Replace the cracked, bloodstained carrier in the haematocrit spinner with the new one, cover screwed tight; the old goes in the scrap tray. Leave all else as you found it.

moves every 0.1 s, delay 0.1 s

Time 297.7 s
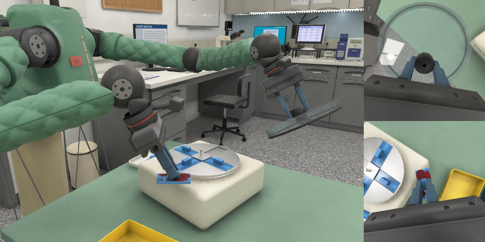C518 R494577390546589498494500400011e349561383 L586559450541583463414549513041e515532587

R475521461499518500500e481512507
R475522463500518501500e484515508
R478519468500516501500
R482515474499513500500
R487510482499509500500
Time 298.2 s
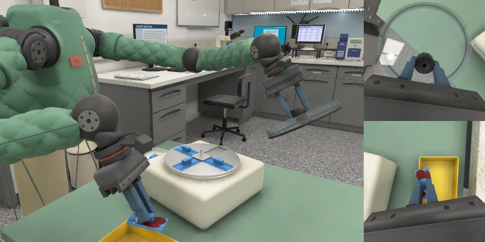C518 R481590369542589482462500408011e334567387 L586559450541583463414549513041e515532587

R491507489500506500500
R495502494
hold
hold
hold
hold
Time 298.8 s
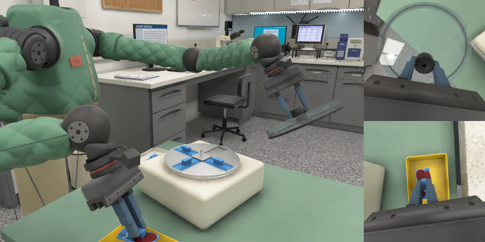C518 R479592365541589480457500410011e332569388 L586559450541583463414549513041e515532587

hold
R498498502
hold
R499498502
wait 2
R499506498
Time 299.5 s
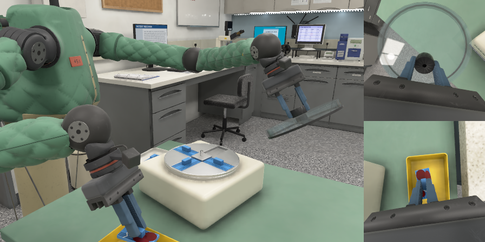C518 R479592365541589480457500410011e332569388 L586559450541583463414549513041e515532587

R499515495
R498522495
R498525498499501500500
R499522500
R499515501 L499497502
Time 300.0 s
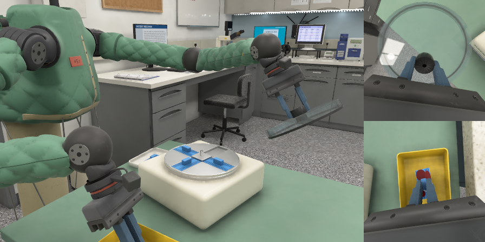C518 R479604363541589480456500410011e331573390 L586559450541583463414549513041e515532587

R499507502
hold
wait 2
R499499501500500500517
hold
hold
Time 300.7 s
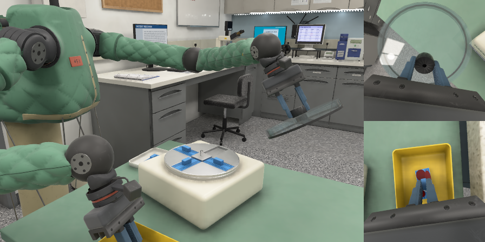C518 R479607363541589480456500410011e331574391 L586559450541583463414549513041e515532587

R499498501
hold
hold
R498492501
R499482501
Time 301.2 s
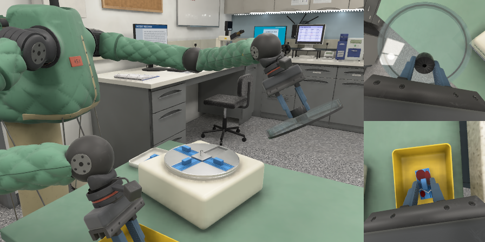C518 R479606363541589480456499410028e331573391 L586559450541583463414549513041e515532587

R499473505500498499500
R499467512500496500500
R498468526500492500500
R499474541500486500500
R499479552500482500500
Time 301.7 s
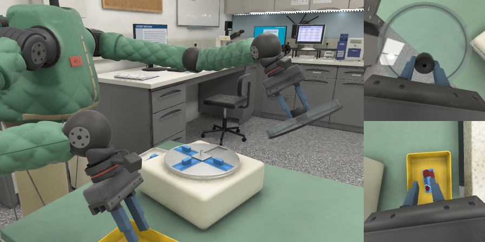C518 R478592371543589483465500406028e331568388 L586559450541583463414549513041e515532587

R498482555500481500500e505495497
R498483556500481500500e507495497
R498484557501480501500e509492495
R498485557501480501500
R498487555500481500500
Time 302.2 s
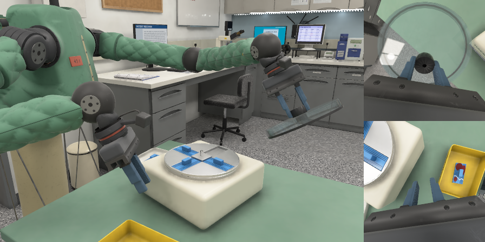C518 R479584400545589499500499400028e332565387 L586559450541583463414549513041e515532587

R498489556500480500500
R497492557501480500500
R497493556501481500500
R497494555501481500500
R497496556500480500500
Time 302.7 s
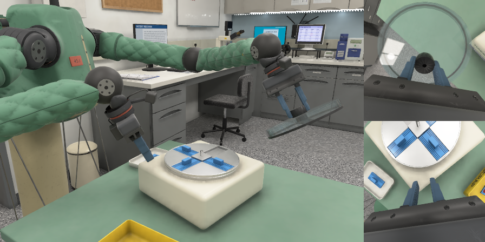C518 R478580427543589513531499405028e337560384 L586559450541583463414549513041e515532587

R497499555500480500500e529513501
R497502556501480501504e533524505
R497507555501481501500e533532509
R497513555501481500518e533536513
R496520552500482500500e530538516
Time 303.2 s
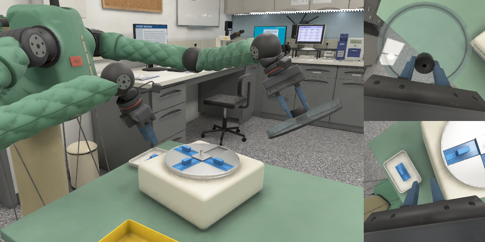C518 R477581456535590528563499422032e351566384 L586559450541583463414549513041e515532587

R496522545500484500511
R497520538500487500500
R498516529501490500505
R498511521500493500500
R498506513500496500500
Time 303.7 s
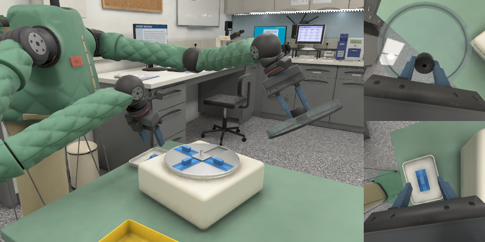C518 R477592478526589536582500442062e364581391 L586559450541583463414549513041e515532587

hold
R499499501
R499499501
hold
hold
hold
